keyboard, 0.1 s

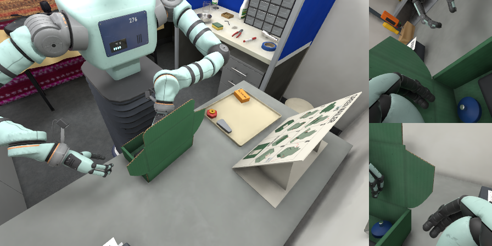R -231 539 299, 44 77 46, 72 0 -69, 30, tips 13 18 104, 18 60 105, 3 61 105. L -66 550 390, 12 99 -5, 30 1 95, 54, tips 13 -6 105, 17 -73 106, 3 -73 106. Base. Camera 1484, 2 75 66, 100 -3 0

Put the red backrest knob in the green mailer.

L> d12 r2 w20 q3
